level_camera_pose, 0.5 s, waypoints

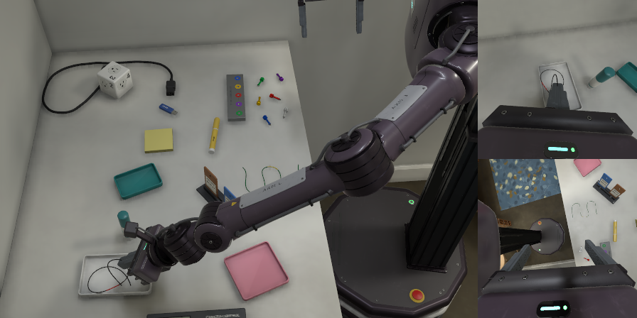R 201 796 1023, 10 94 -34, -99 13 5, 110. L -252 1065 583, -69 70 18, 25 0 97, 0. Base. Camera 1156, -1 78 63, 100 1 0
R550699506510594466401513505110 L437766396431570518525500597000 B500500500

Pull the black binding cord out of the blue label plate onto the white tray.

L436781404431570518526500597000
